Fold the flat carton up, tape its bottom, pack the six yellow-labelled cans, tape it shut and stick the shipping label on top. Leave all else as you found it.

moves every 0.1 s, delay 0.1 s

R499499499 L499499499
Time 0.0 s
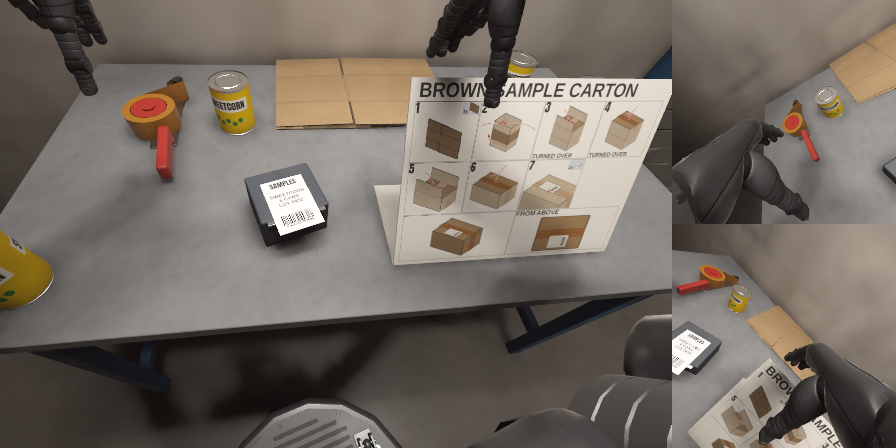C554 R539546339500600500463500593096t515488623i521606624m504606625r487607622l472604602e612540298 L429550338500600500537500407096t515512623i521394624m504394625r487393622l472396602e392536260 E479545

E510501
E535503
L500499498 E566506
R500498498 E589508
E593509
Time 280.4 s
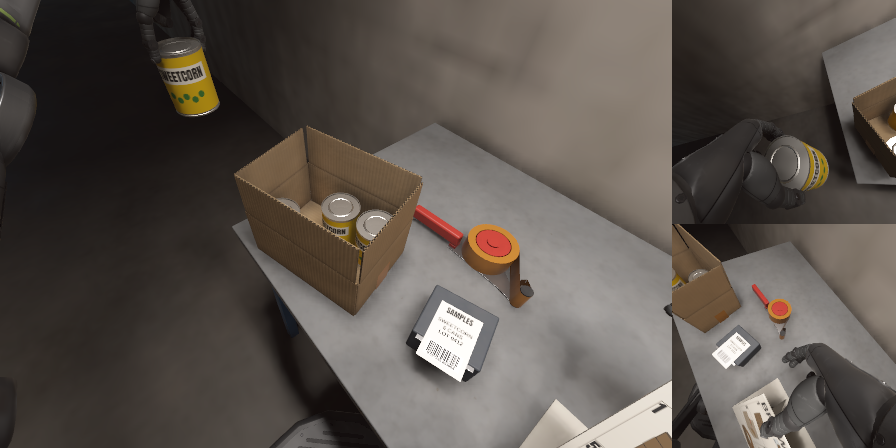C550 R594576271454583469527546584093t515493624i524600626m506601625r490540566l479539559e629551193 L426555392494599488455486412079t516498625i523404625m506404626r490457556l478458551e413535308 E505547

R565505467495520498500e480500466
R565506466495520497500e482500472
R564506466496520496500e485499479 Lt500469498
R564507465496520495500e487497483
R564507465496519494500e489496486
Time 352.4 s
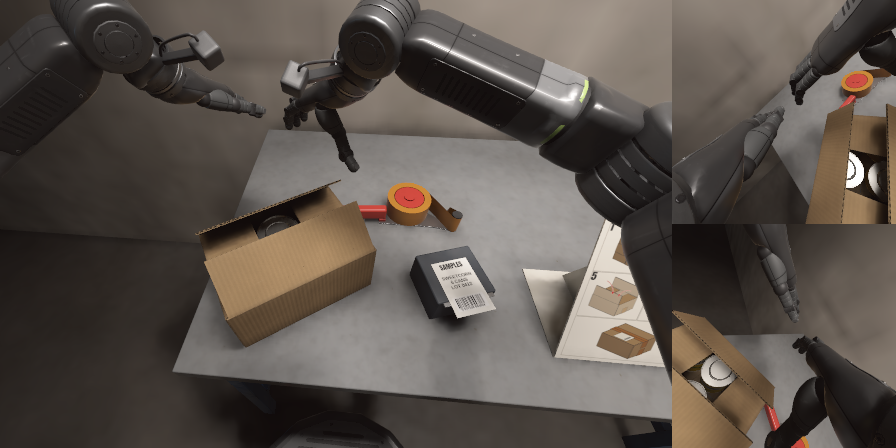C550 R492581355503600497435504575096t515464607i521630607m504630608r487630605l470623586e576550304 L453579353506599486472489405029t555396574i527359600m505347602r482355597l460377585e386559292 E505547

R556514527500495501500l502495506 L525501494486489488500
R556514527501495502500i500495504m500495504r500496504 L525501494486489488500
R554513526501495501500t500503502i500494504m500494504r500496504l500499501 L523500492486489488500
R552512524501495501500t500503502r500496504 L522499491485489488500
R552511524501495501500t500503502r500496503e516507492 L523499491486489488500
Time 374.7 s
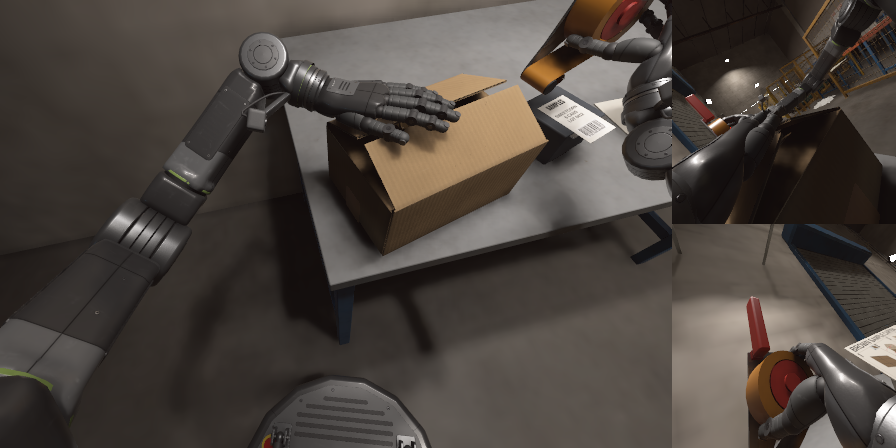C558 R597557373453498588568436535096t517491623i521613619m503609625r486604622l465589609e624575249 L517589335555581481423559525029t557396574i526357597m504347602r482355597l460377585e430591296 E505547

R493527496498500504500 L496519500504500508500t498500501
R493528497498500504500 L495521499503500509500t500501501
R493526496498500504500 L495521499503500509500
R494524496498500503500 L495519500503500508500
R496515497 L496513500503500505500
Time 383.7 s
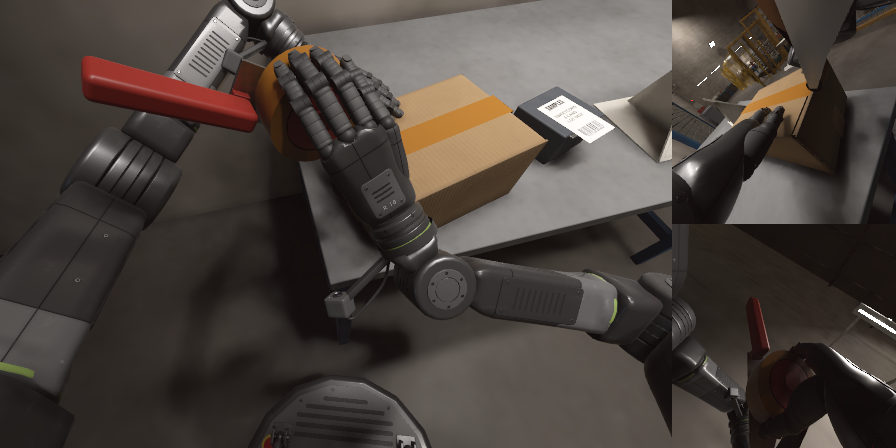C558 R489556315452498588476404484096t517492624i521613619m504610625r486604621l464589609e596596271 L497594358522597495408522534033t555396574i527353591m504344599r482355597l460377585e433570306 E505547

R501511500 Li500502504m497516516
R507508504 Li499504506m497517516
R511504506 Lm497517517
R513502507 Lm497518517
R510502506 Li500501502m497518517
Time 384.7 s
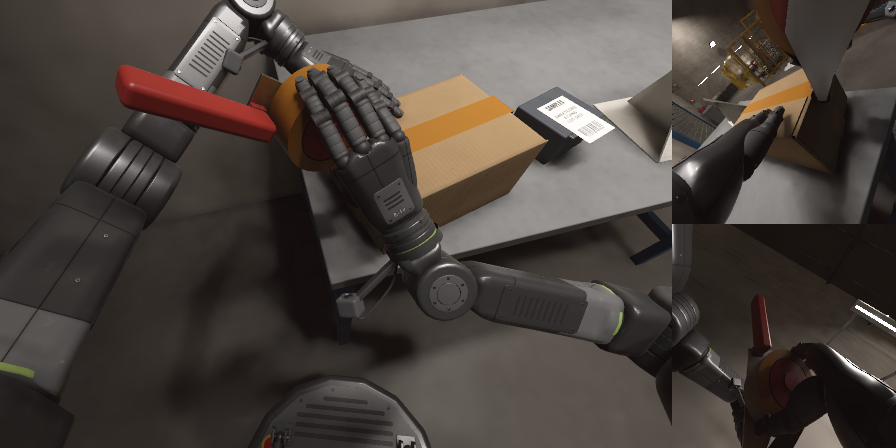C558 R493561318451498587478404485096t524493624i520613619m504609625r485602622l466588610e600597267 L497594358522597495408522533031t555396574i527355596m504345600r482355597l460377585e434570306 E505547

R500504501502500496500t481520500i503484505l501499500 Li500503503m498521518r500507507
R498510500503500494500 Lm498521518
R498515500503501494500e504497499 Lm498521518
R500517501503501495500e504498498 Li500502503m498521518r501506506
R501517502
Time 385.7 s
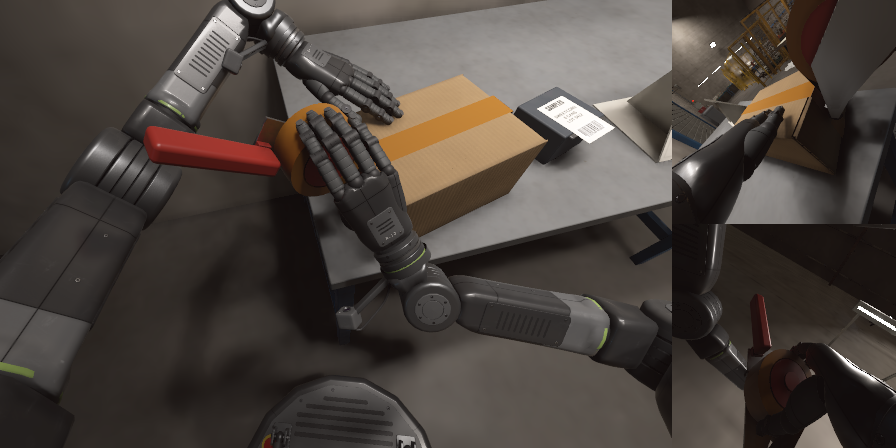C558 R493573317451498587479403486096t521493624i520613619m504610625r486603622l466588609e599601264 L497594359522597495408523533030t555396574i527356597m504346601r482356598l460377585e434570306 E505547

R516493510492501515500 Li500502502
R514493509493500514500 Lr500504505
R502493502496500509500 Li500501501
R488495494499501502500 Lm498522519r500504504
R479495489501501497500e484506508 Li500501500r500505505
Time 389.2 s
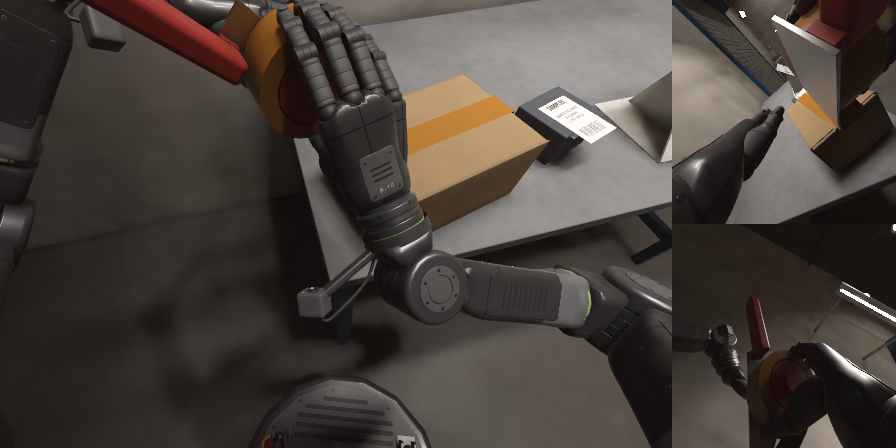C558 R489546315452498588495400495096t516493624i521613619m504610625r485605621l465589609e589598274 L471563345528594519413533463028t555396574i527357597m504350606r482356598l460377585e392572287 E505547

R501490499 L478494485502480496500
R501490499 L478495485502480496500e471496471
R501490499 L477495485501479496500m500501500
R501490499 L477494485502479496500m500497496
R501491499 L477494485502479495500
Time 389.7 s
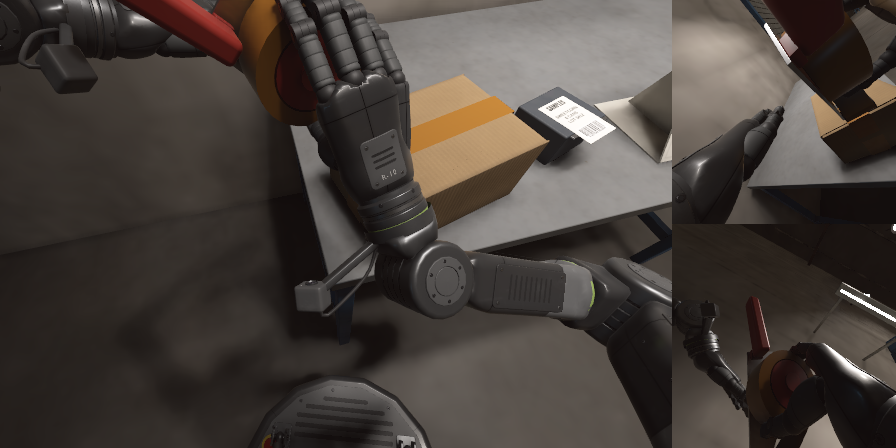C558 R489542315452498588496400495096t516493624i521613619m504610625r485605621l465589609e588596276 L460560338526591531434540437027t555396574i527357597m504352608r482356598l460377585e378570273 E505547

R501491499 L478494486502480495500
R502491499 L478494486501480496500
R502490499 L478494486502480496500
R502492499 L483495488502483497500
L491497492
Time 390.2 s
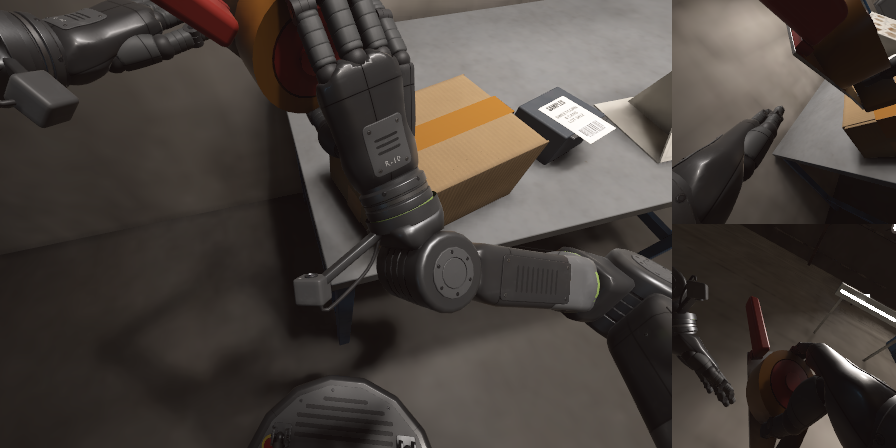C558 R490538316452498588496400495096t516493624i521613619m504610625r485605621l465589609e588594278 L449558332520588543461547421028t555396574i527357597m504350606r482356598l460377585e369566260 E505547

hold
hold
hold
R500498498
L501499499500500500500
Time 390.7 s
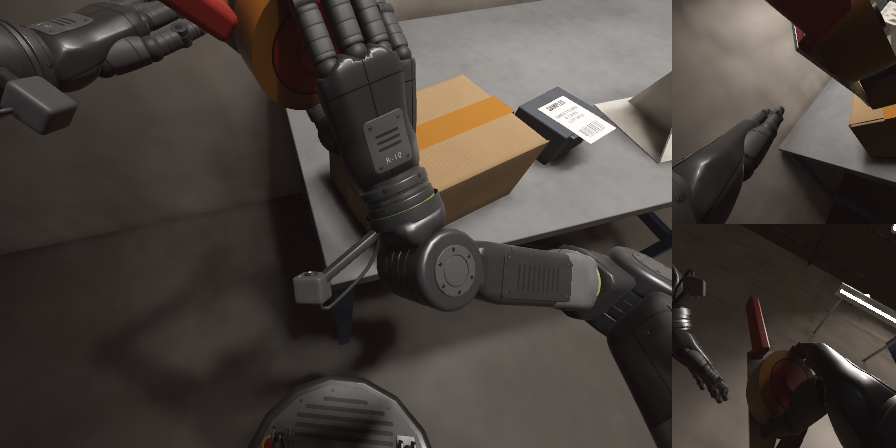C558 R490538316452498588496400495096t516493624i521613619m504610625r485605621l465589609e587594278 L448558332520588543463547420028t555396574i527357597m504350606r482356598l460377585e369565259 E505547

R501495498 L501496499
R501489497e500492497 L501490498e502495500
R501480497501500500500e500483493 L501481497e503487498
R501472496e500475490 L501472496501500500500e504481497
R501469497e500472491 L501469497e505480500
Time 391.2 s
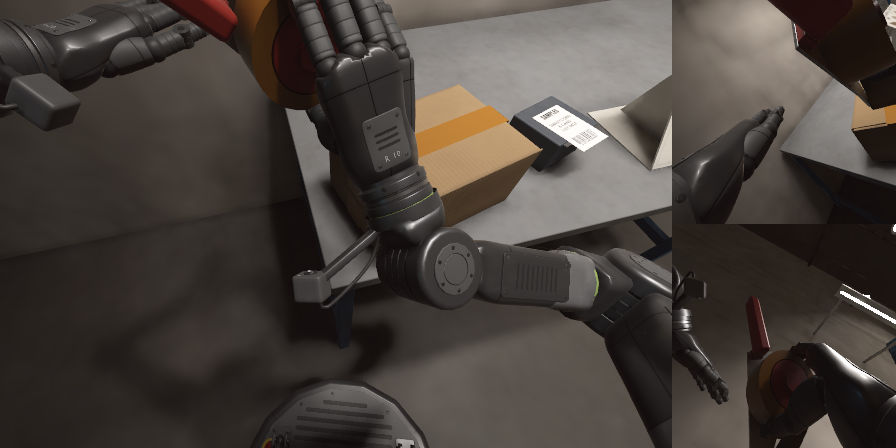C556 R490537318452497588495400494096t516493624i521613619m504610625r485605621l465589609e587594280 L448557335520588543463548420028t555396574i527357597m504350606r482356598l460377585e370567262 E505547

R501470498e500472492 L501471499e505480500
R501473500e500473492 L501473500e505479499
R501477500e501475491 L501477500e503480497
R502476500e501475491 L501476499e503480497
R501477499e500476491 L501477499e503480497
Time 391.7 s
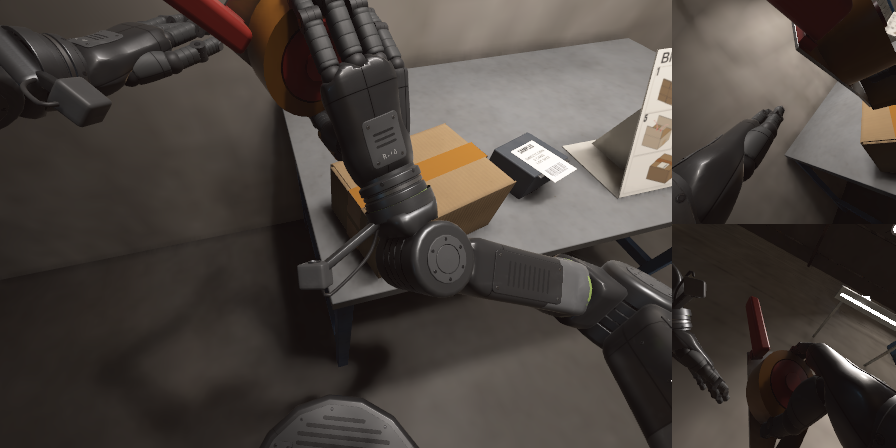C552 R490539326452497588495400495096t516493624i521613619m504610625r485605621l465589609e588595283 L449559343520588543463548420028t555396574i527357597m504350606r482356598l460377585e373571270 E505547

R501476499e500476492 L501477499m500501500e503480498
R501478500e500478492 L501479500m500497496e503481497
R502481501e500480491 L501482500e503482497
R502486500499500501500e500484489 L501487500499500500500e502484495
R502493500e499492492 L501493500e502492497
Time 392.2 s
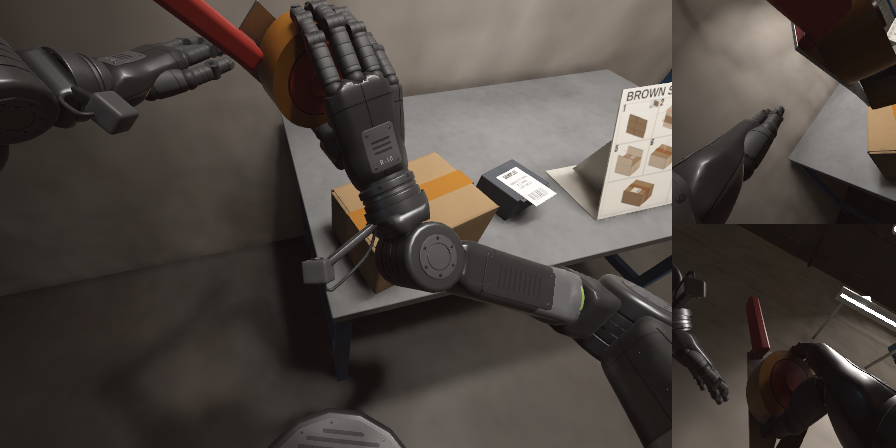C550 R491542332452498588496400495096t516493624i521613619m504610625r485605621l465589609e589597285 L450563349520588543463547420028t555396574i527357597m504350607r482356598l460377585e375575274 E505547

Re499499496
hold
hold
hold
R501497498
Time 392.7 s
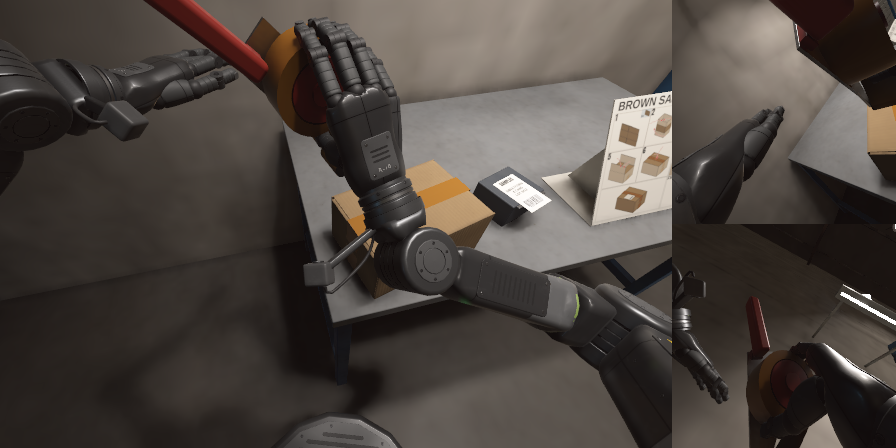C550 R491544333452498588496400495096t516493624i521613619m504610625r485605621l465589609e589599284 L450564349520588542463547420028t555396574i527357597m504350606r482356598l460377585e375576274 E505547

B500498503
B500492512
L502499499 B501483525
B502474539
B504466551
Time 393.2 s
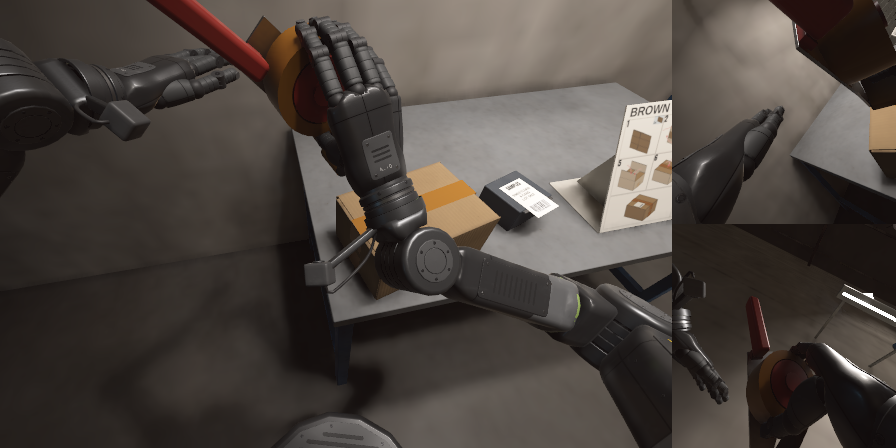C550 R492544333452498588496400495096t516493624i521613619m504610625r485605621l465589609e591599284 L451564350520588543463547420028t555396574i527357597m504350606r482356598l460377585e377576275 E505547

B504460561
B505454570
B506450576
B507447580
B507446580
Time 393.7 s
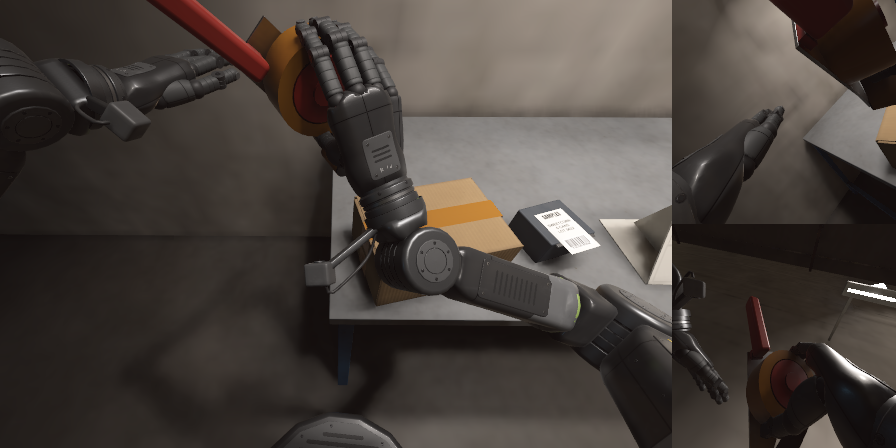C550 R491544333452498588496400495096t516493624i521613619m504610625r485605621l465589609e588599282 L450564350520588543463547420028t555396574i527357597m504350606r482356598l460377585e375576279 E505547

B507446580
B506450576
B505454571
B504460562
B504466551
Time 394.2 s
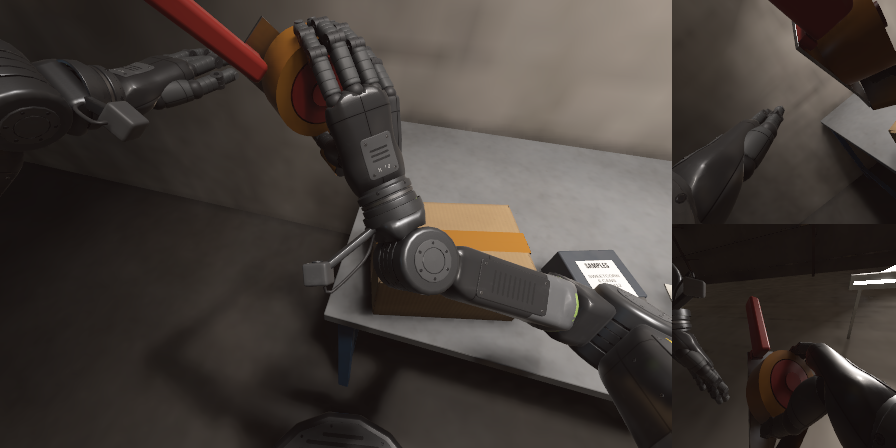C550 R491544333452498588496400495096t516493624i521613619m504610625r485605621l465589609e588599285 L449564350520588543463547420028t555396574i527357597m504350606r482356598l460377585e375576275 E505547

B503474539
B501482526
B500491513
B500494509
B501489515
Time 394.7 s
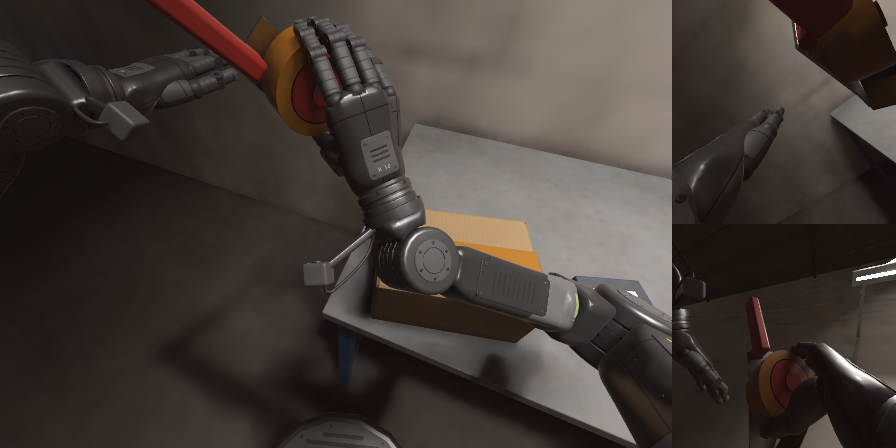C550 R491544333452498588496400495096t516493624i521613619m504610625r485605621l465589609e588599284 L449564350520588543463547420028t555396574i527357597m504350606r482356598l460377585e374576274 E505547

B501477529
B502466542
B503456554
B505448563
B505442571
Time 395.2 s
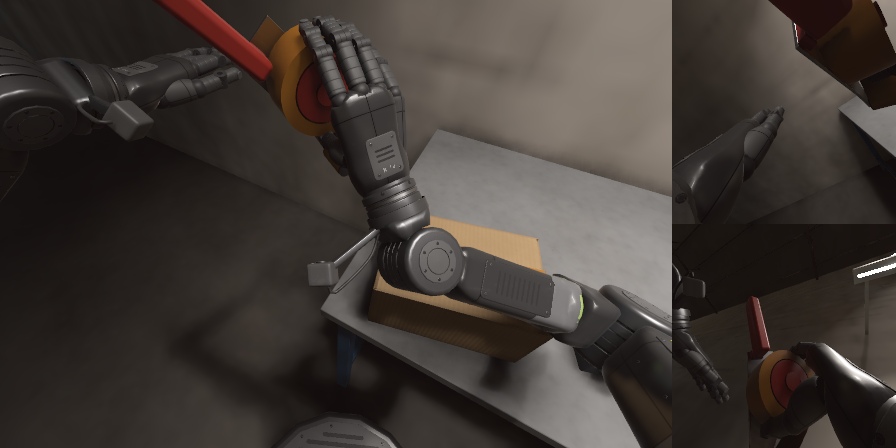C550 R492544333452498588496400495096t516493624i521613619m504610625r485605621l465589609e590599284 L451564349520588543463547420028t555396574i527357597m504350606r482356598l460377585e377576276 E505547

B506438577
B506436580
B507435582
B507437579
B506440575
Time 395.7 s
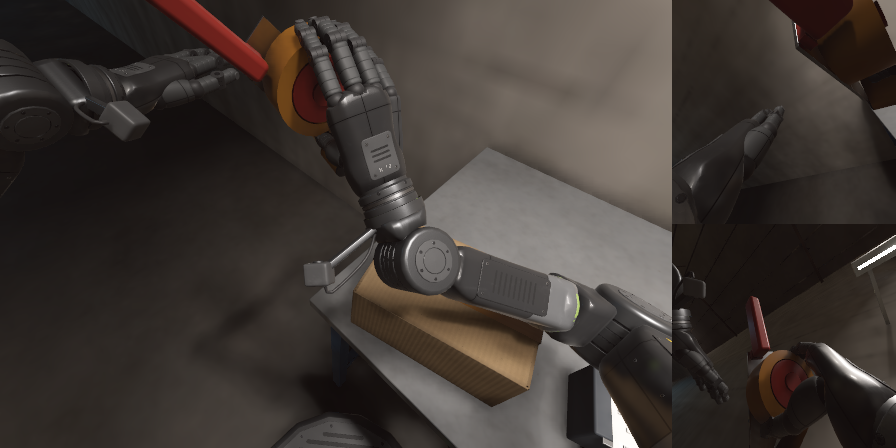C549 R491544333452498588496400495096t516493624i521613619m504610625r485605621l465589609e588599285 L450564350520588543463547420028t555396574i527357597m504350606r482356598l460377585e375576275 E505547

B505445568
B504452559
B503461548
B502471536
B501482523
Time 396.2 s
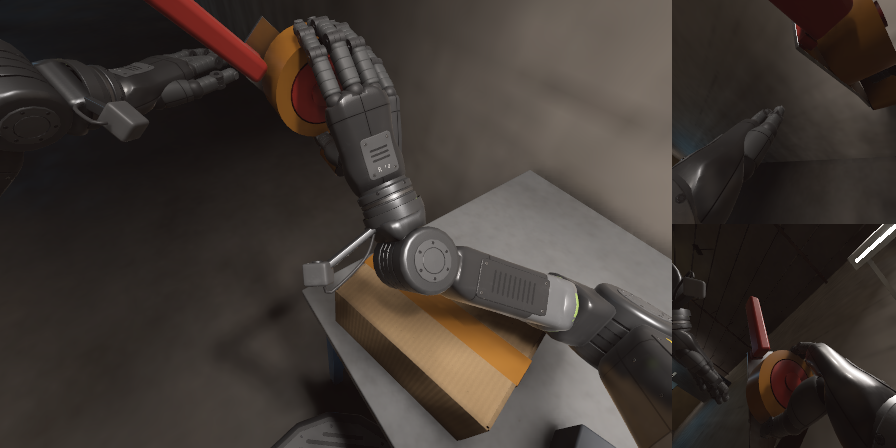C550 R491544333452498588496400495096t516493624i521613619m504610625r485605621l465589609e587599285 L449564350520588543463547420028t555396574i527357597m504350606r482356598l460377585e374576275 E505547

hold
hold
hold
hold
hold
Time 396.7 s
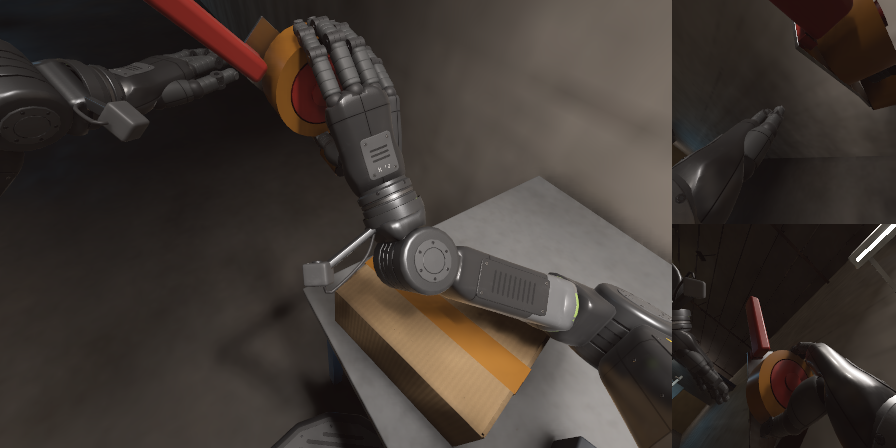C550 R491544333452498588496400495096t516493624i521613619m504610625r485605621l465589609e589599284 L450564350520588543463547420028t555396574i527357597m504350606r482356598l460377585e376576274 E505547

hold
hold
hold
hold
hold
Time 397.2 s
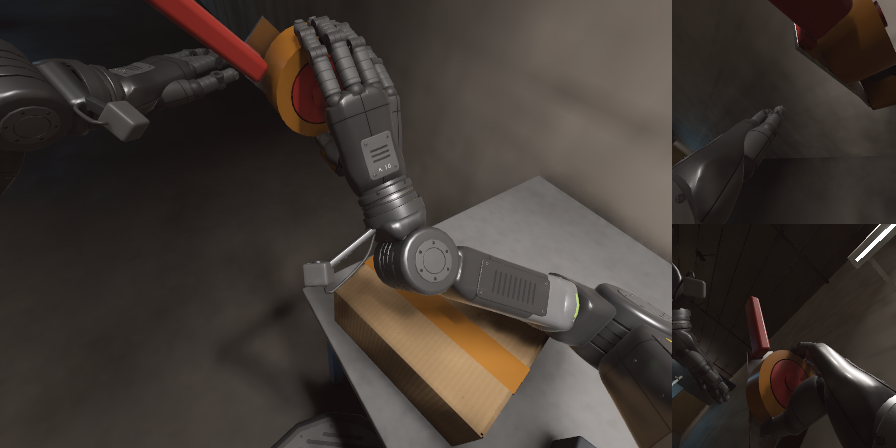C550 R491544333452498588496400495096t516493624i521613619m504610625r485605621l465589609e589599284 L450564350520588543463547420028t555396574i527357597m504350606r482356598l460377585e376576274 E505547

hold
R527508500495496493500
R551519501489492486500
R570525502485490481500 Lm500501500
R570525500485490481500 Lm500497496
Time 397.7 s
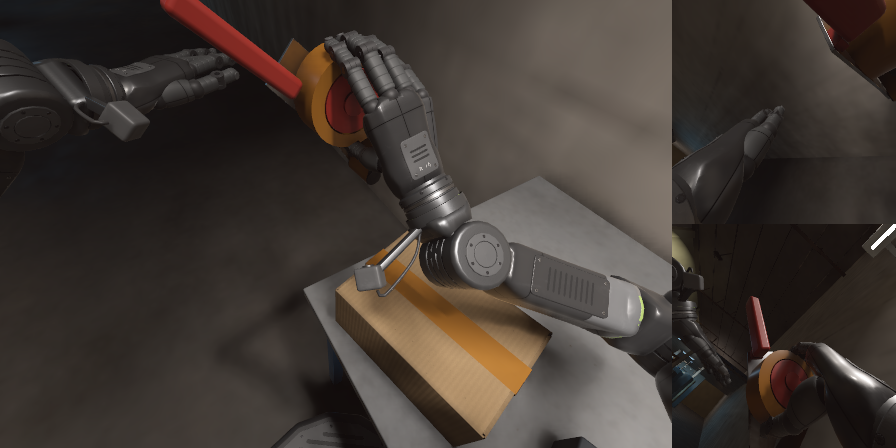C550 R506551333446516583480402506096t516493624i521613619m504610625r485605621l465589609e611588273 L450564349520588543463547420028t555396574i527357597m504350607r482356598l460377585e376576274 E505547

R567524501485490481500
R563524502485490481500
R564524503485490481500
R564525503485490481500e520476452
R564526503485490481500e511488465
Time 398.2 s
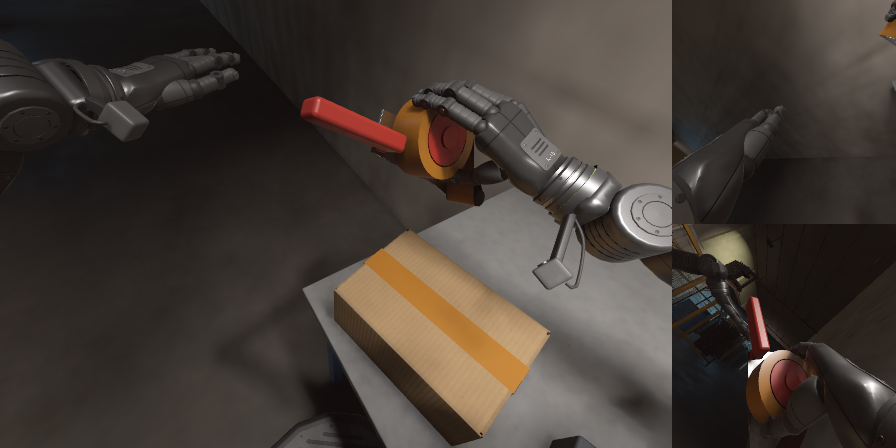C550 R537565334444552565448417522096t516493624i521613619m504610625r485605621l465589609e632567245 L450564350520588543463547420028t555396574i527357597m504350607r482356598l460377585e375576275 E505547

R566529504484490480500e506489479
R564527504485489481500
R564525504485489480500
R562526504485490480500
R562526505485490480500
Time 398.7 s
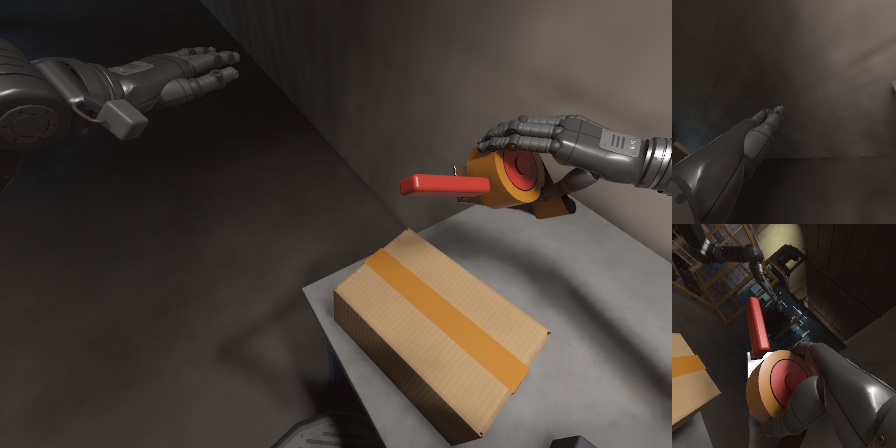C550 R566578335456580541422443528096t516493624i521613619m504610625r485605621l465589609e634563240 L450563349520588543463547420028t555396574i527357597m504350606r482356598l460377585e375576275 E505547

R560527505485490481500
R560527505485489481500e492500530
R560528505485489480500e490497533
R558529505486490480500
R550535504488491483500
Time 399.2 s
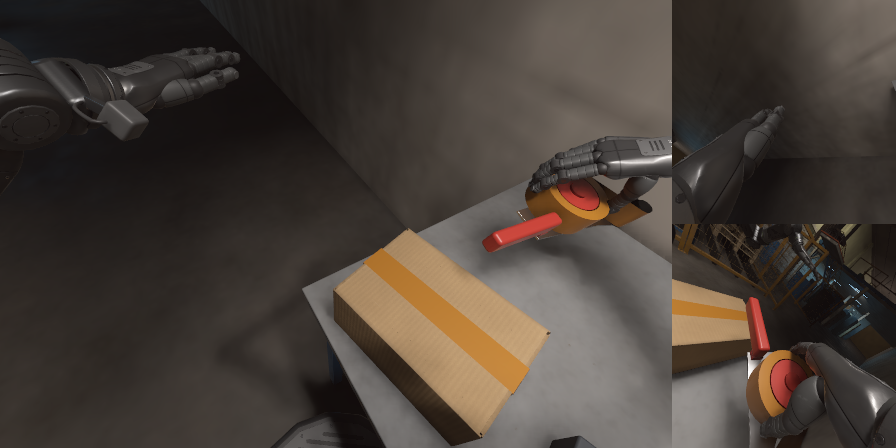C550 R597593336481597514405478523096t516493624i521613619m504610625r485605621l465589609e631563251 L449564349520588543463547420028t555396574i527357597m504350606r482356598l460377585e375576274 E505547

R540544503490492486500
R523551502493495491500
R510556501496497494500
R501558501
R499554500
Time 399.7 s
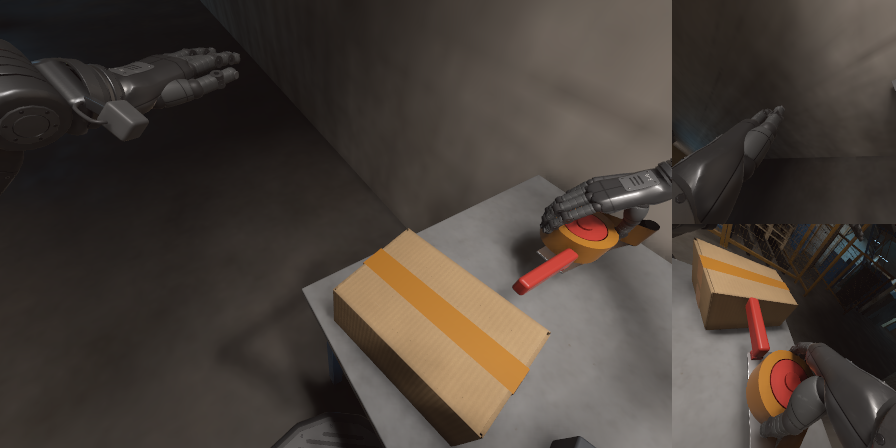C550 R613620337497600499401498516096t516493624i521613619m504610625r485605621l465589609e625570262 L450564349520588543463547420028t555396574i527357597m504350606r482356598l460377585e375576274 E505547

R498534500e495511503
R499513500e498502501
hold
hold
hold
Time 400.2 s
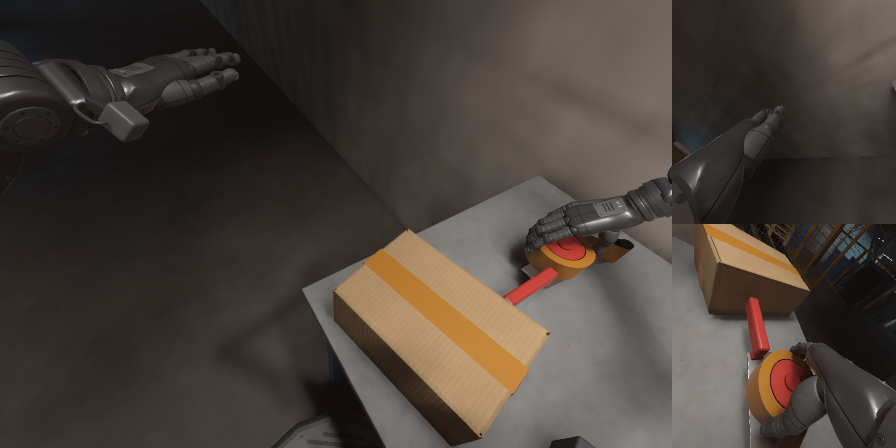C550 R613630337498600500401498516096t516493624i521613619m504610625r485605621l465589609e624573263 L450564349520588543463547420028t555396574i527357597m504350606r482356598l460377585e375576274 E505547

hold
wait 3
R498509499500497500500
R498522499500495500500
R497529499500495500500
R499524500500496500500
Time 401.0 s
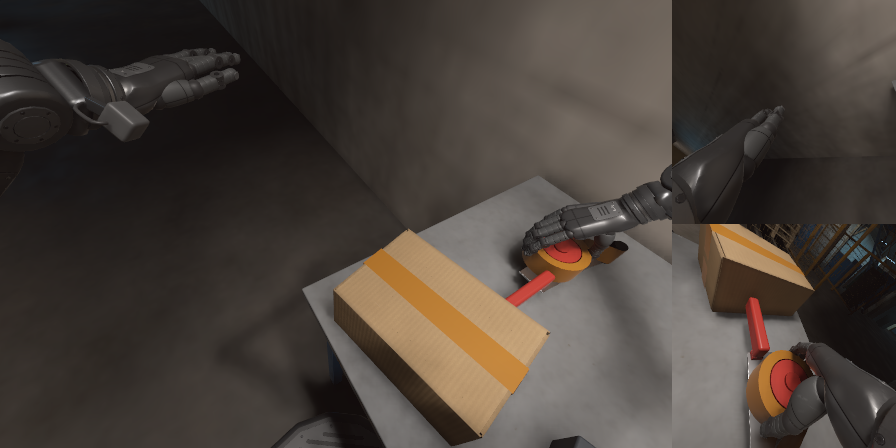C550 R613636337498600499401498511096t516493624i521613619m504610625r485605621l465589609e621576266 L449564350520588543463547420028t555396574i527357597m504350606r482356598l460377585e375576274 E505547

R499518499
R499512499
hold
R499500499
hold
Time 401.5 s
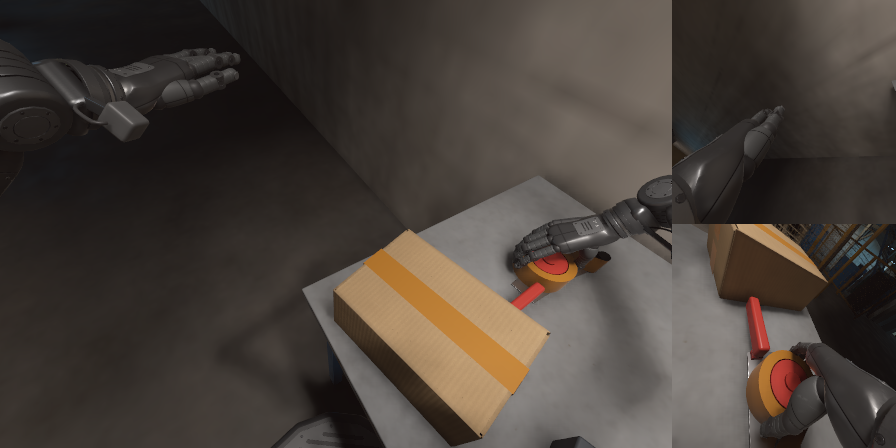C550 R612643337498600499400498509096t516493624i521613619m504610625r485605621l465589609e619579268 L450564349520588543463547420028t555396574i527357597m504350606r482356598l460377585e375576274 E505547

hold
hold
R499499499
R499501499
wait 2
R500501499t496514501i500489504m500487502r501494501l501498501
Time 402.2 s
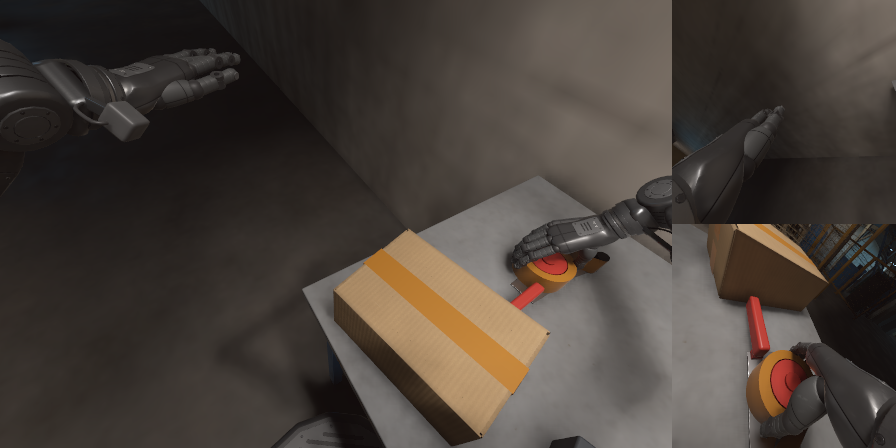C550 R612644337497600499400497509096t516493624i521613619m504611625r485605621l464589609e619579268 L450564350520588543463547420028t555396574i527357597m504350606r482356598l460377585e375576275 E505547

Rt499505501i500496502m500496501r500498501l500499500
Rt500499500i500501500m500501500r500501500l500501500
Rt500499500i500500499m500501499r500501500
Rt500499500i500500499m500501499r500501500l500503500
Rt499499500i500501499m500502498r500502500l500503499
R500501499t499495499i500506496m500505496r501507497l501505498
Rt499487494i500512491m500508493r502508495l503510495
Rt503482489i500512490m500508493r502511492l506522487
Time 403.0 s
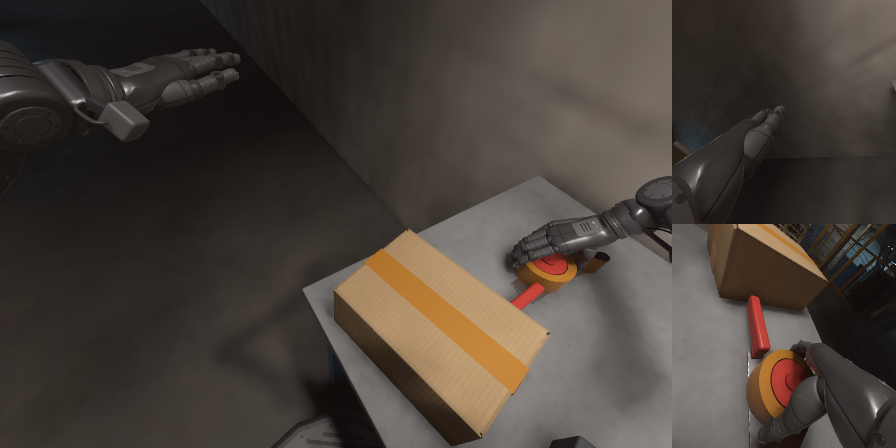C550 R612644338498600499400498509096t516486622i521619615m504616622r485611620l464593608e619579268 L450564350520588543463547420028t555396574i527357597m504350606r482356598l460377585e375576274 E505547

Rt500485490i500508494m500504496r501507495l508527480
Rt497495496r501506496l504520485
Rt497501500i500500501m500499500l502507494
Ri500498502
Rt500502501i500496503 Lm500501500
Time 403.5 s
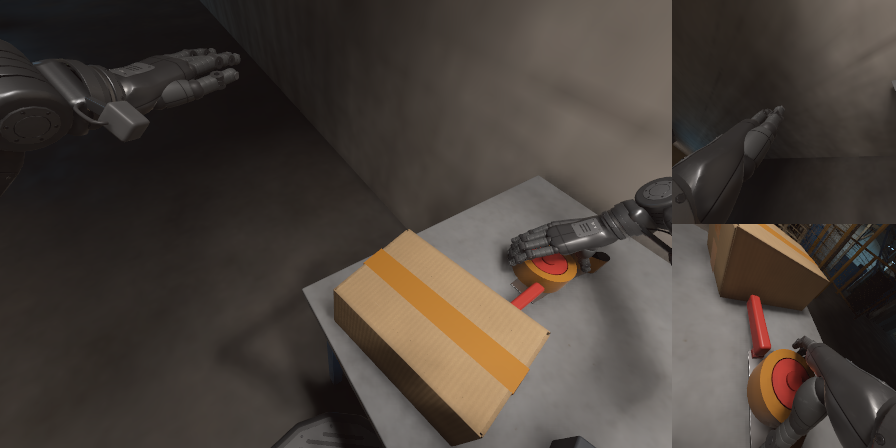C550 R612644337498600499400498509096t515472614i521629607m504621616r487621613l471619591e619579268 L450564350520588543463547420028t555396574i527357597m504350606r482356598l460377585e375576274 E505547

Ri500496504 Lm500497496
Ri500495504
Ri500495504
Ri500495504
hold
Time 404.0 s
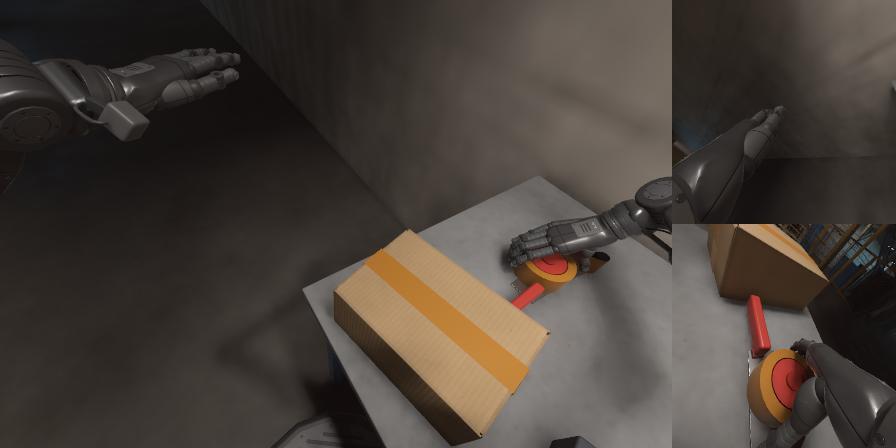C550 R612644337498600499400498509096t515474615i521622613m504621616r487621612l472618592e619579268 L450564350520588543463547420028t555396574i527357597m504350607r482356598l460377585e375576274 E505547

hold
R499497499
R499492499
R500484500
R500474500
